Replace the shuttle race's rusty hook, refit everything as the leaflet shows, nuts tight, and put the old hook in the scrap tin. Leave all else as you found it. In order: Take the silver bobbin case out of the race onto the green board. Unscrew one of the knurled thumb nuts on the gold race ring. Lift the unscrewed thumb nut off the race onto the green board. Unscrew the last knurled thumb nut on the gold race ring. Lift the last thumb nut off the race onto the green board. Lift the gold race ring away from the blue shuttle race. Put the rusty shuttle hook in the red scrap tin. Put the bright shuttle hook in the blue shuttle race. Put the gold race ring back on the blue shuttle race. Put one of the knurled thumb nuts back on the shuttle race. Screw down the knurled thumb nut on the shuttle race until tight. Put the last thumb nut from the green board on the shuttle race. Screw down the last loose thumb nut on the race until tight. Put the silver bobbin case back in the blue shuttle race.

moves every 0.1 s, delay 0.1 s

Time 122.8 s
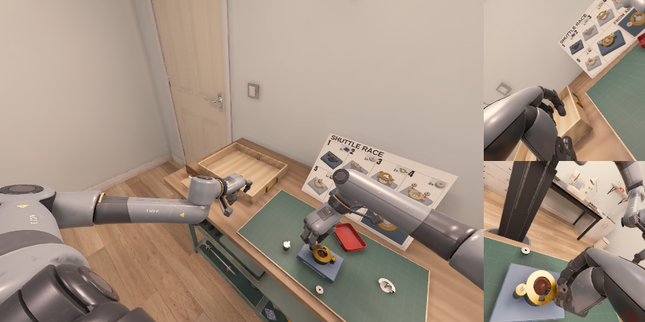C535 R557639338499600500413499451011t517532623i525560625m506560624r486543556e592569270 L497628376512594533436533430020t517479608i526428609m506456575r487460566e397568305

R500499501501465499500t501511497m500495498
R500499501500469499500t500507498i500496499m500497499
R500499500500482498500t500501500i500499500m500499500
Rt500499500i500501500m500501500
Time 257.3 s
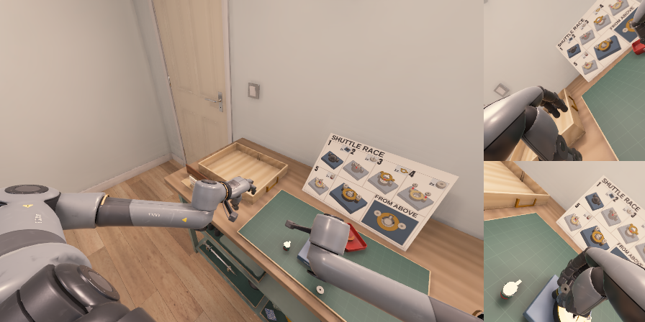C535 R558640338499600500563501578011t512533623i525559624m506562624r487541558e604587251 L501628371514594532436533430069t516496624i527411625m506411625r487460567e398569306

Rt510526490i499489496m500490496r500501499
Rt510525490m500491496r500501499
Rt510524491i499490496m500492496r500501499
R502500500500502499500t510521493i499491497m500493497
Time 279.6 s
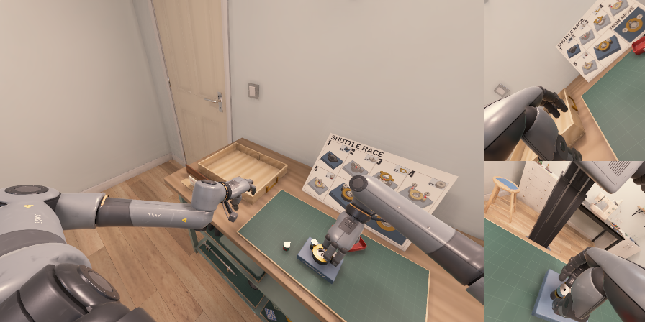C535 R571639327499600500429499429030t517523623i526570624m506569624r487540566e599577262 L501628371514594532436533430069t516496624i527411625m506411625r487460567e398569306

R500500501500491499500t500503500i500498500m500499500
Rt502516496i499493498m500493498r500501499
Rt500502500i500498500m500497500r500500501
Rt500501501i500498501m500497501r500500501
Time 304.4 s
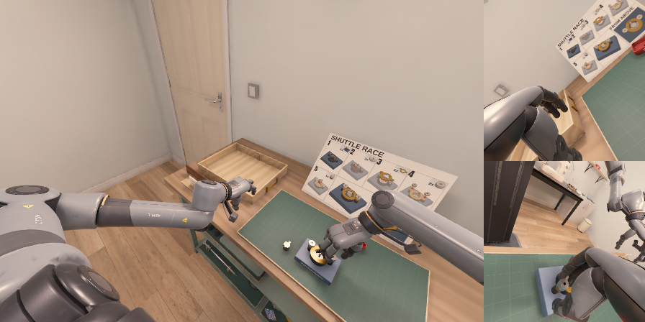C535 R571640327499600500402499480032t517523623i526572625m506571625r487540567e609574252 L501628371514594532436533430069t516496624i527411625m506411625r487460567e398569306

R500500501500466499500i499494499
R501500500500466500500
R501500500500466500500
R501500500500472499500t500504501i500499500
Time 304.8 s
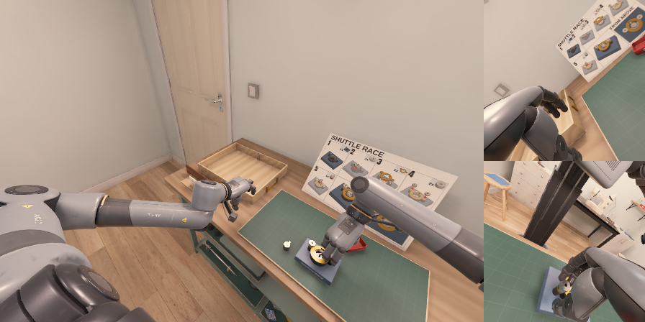C535 R571640327499600500429499429030t517523623i525568624m506572625r487540567e600573262 L501628371514594532436533430069t516496624i527411625m506411625r487460567e398569306

R501500501500485499500t500510500i500502500
R501500500t500503500i500499500m500497499e497496504
Rt502514495i499492498m500490496r500500498
R501500500500500500500t503526489i499484496m500483494r500500497
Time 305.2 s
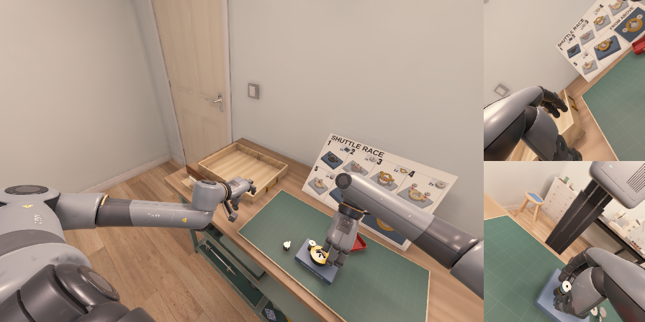C535 R571640327500600500439500420024t517529623i525567624m506572625r487540567e598572265 L501628371514594532436533430069t516496624i527411625m506411625r487460567e398569306

Rt505534483i498481493m500478491r500500497
Rt503524487r500500497
Rt501510495i500496498m500490496r500500499
R500499502501502500500t499496502i501506502m500499500r500500502
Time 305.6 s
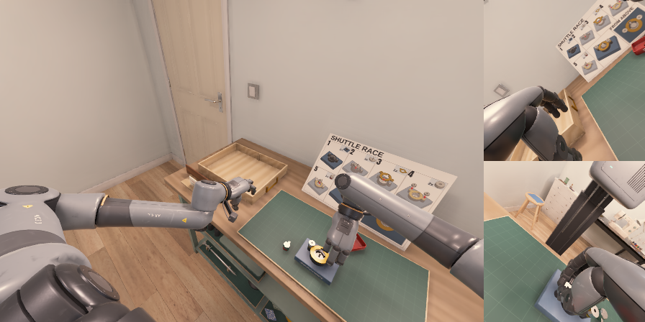C535 R571640327500600499440499420003t519544618i524556621m506570624r487540563e597572265 L501628371514594532436533430069t516496624i527411625m506411625r487460567e398569306

R499499501t499495502i501507502m500501500r500500502
R496499500500502500500t499494502i501506502
R494500499
R492500498
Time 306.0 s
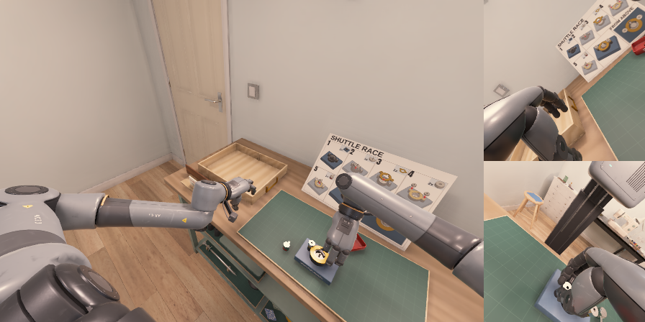C535 R570640327500600499438499421013t519538620i525563624m506572624r487540565e598572265 L501629371514594532436533430069t516496624i527411625m506411625r487460567e398569306

R494500498i500501500m500499500
R495500499t499501499m500498500
Rt497492503i500498501m500495500r500500502
R497501500500498500500t497492503i500499501m500490500
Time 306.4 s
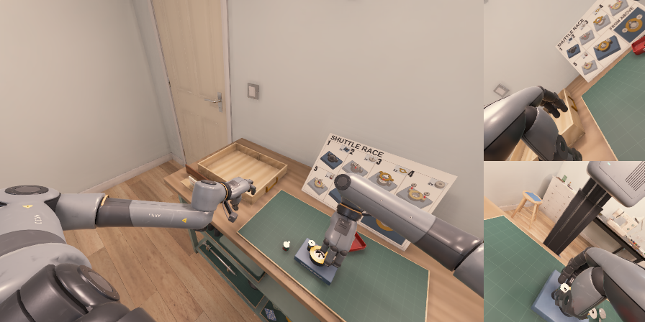C535 R568640326500600500438500422017t519533621i525564624m506569624r487540565e598572264 L501629371514594532436533430069t516496624i527411625m506411625r487460567e398569306

Ri500498501m500490501
Ri500497500m500495500
Rt500507499i500496499m500498499
Rt502524492i499489496m500491495r500500498
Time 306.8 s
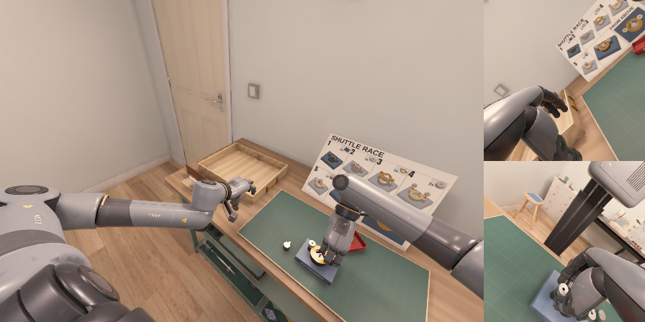C535 R568640326500600499439500420018t517527624i525562625m506561625r487540566e598573265 L501629371514594532436533430069t516496624i527411625m506411625r487460567e398569306

R501499500t505538483i499482492m500484491r500500497 L501500500
Rt505536482i498481492m500484491
R500499499t504529488i499484494m500486494r500500497
R500499499500508500500t503524490i499486495m500489495r500500497 L500499499
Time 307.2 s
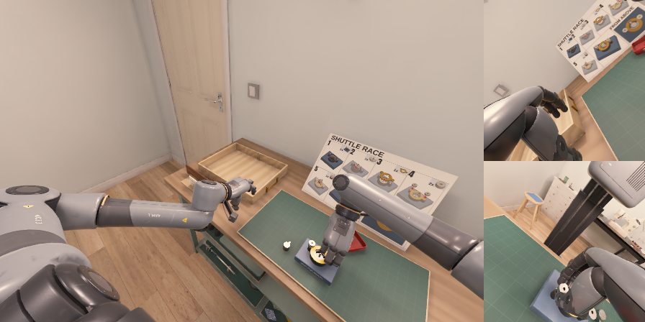C535 R568640326500600499439500421010t517534622i525561624m506560623r487540563e598573264 L501629371514594532436533430069t516496624i527411625m506411625r487460567e398569306

R500499499500522500500t503523491
R500499499501532500500t503520492i499488496m500491496r500500497
R500499499501534500500t503518494i499490497m500492497e523500476
R500500499500535500500t503519493i499489496m500491496r500501497
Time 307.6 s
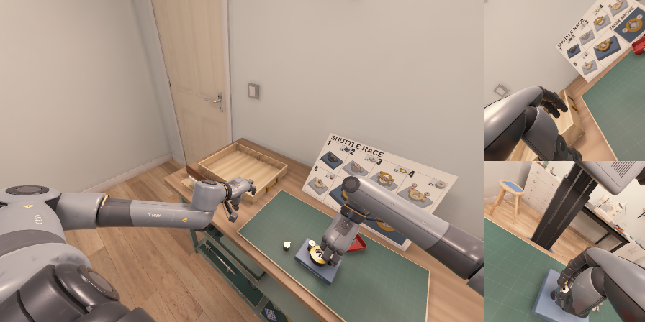C535 R568640326500600500416500445011t516533623i525561624m506560624r487540560e605573257 L501629371514594532436533430069t516496624i527411625m506411625r487460567e398569306

R500500499500535500500t504520493 L499500500
R500500499500536501500i499488496r500501498
R500500499500535501500e519496470
R500500499500535500500
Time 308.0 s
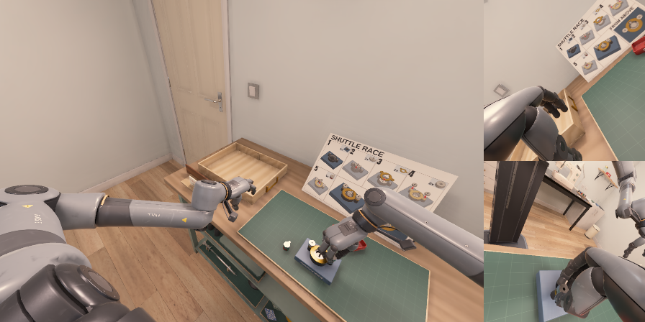C535 R568640326500600499400500501011t516533623i525561624m506560624r487541557e614573245 L501628371514594532436533430069t516496624i527411625m506411625r487460567e398569306

R500500499500535500500t503519493i499489496r500501499
R500500499501535500500
R501500499501535499500
R501500499500535500500
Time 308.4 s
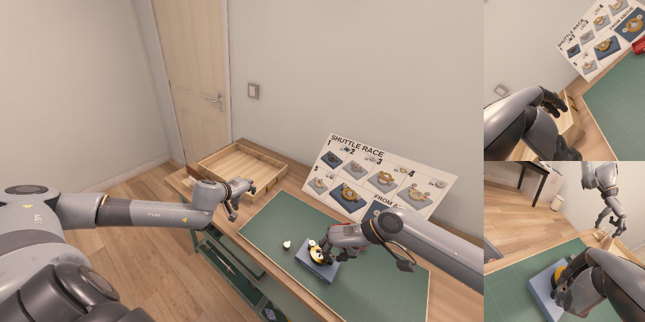C535 R568640326500600500411500545011t516533623i525561624m506560624r486542556e620570234 L501628371514594532436533430069t516496624i527411625m506411625r487460567e398569306

R500500499500535500500
R500500498500534500500
R499500498500534500500
R499500498500535499500 L500499499
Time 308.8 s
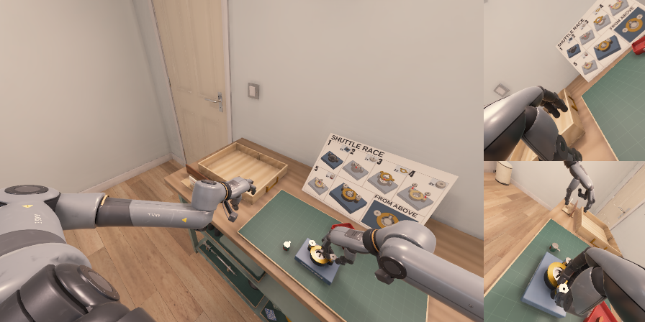C535 R568640326500600499445501583011t516533623i525561624m506560624r486542556e621571227 L501628371514594532436533430069t516496624i527411625m506411625r487460567e398569306

R499500498500535499500 L501499499
R499501498500535499500
R500501499500535499500
R499501499500535499500e489523508 L499499499
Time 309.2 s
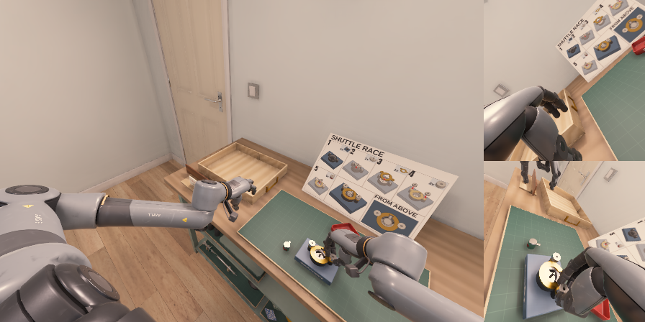C535 R568640326499600499494501600011t516534622i525561624m506560624r486542556e618582225 L501628371514594532436533430069t516496624i527411625m506411625r487460567e398569306

R499501499500535499500t504520493i499487496
R500501500500535498500
R500501500499536498500
R500501500499536499500e481518523
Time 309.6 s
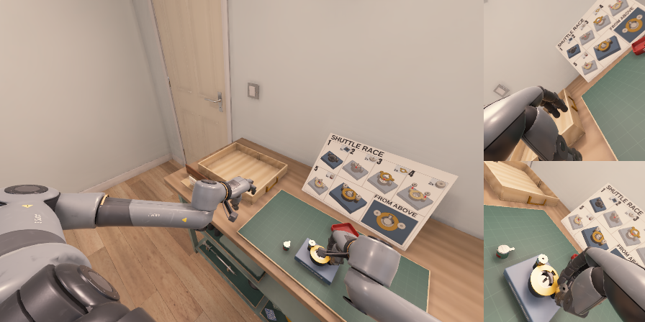C535 R568639326499600500545500590011t517534623i525561625m506560624r486542556e612592231 L501628371514594532436533430069t516496624i527411625m506411625r487460567e398569306

R501501500499535499500t502518493i499488495m500492496
R501501500499527499500
R501501499499514499500t502517494i499489496m500493497
Rt502516495i499490497m500494498
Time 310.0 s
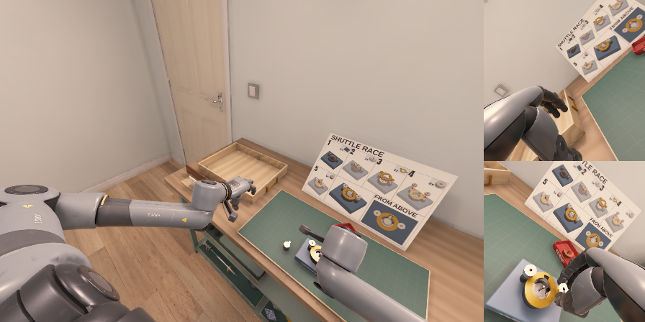C535 R569640326499600500579501562011t517533623i525561624m506559623r486542556e606597238 L501628371514594532436533430069t516496624i527411625m506411625r487460567e398569306

hold
Rt503519494i499488496m500492497
Rt501510497i500494498m500496498 L500500500
R501501499500501500500t500500499i500500499m500500499
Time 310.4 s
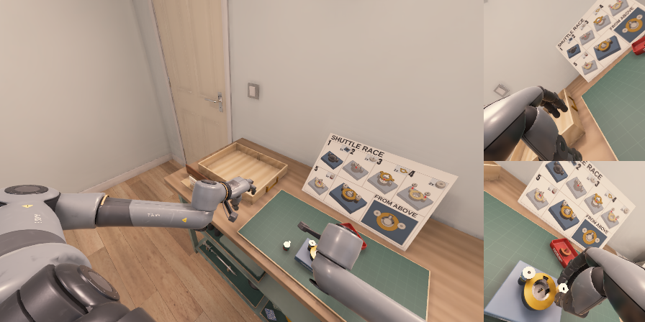C535 R569640326500600500580500561011t517533623i525561625m506559624r486542556e605597238 L501628371514594532436533430069t516496624i527411625m506411625r487460567e398569306

R501501500500499500500t500499500i500501500m500501500
R500500500500495500500t500499500i500502500m500502500
R500500500500486500500t500499500i500502500m500503500
R500501499500475500500t500498500i500503500m500503500
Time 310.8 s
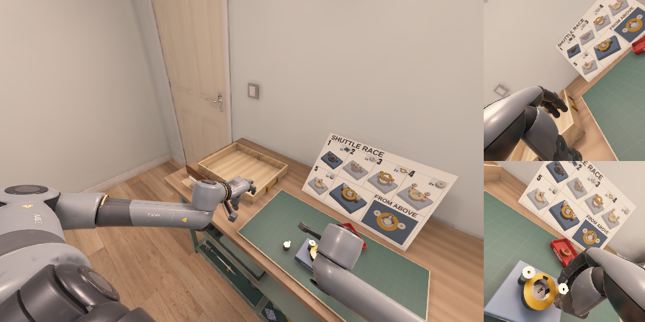C535 R568640326500600500577500564015t517530623i525563625m506561624r486542556e607596237 L501628371514594532436533430069t516496624i527411625m506411625r487460567e398569306

R500500499500468500500t500493500i501506500m500508500r500499504e520481480
R500499499500465501500t500493500m500507501r500498506
R500499499500465501500t500495500i500504500r500498507
R499499499500465501500r500499506
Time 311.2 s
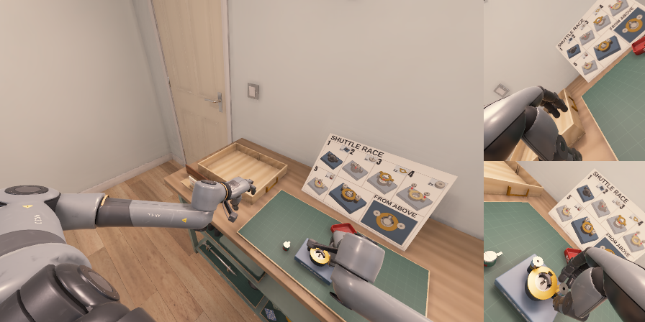C535 R569640326501600499534500594029t517524623i526569624m506569624r487540562e615588229 L501629371514594532436533430069t516496624i527411625m506411625r487460567e398569306

R498499499501465502500i500501500r500500504
R500499500501466501500e513475491
R501499500501466501500r500500501
R501499500500466501500r500500501
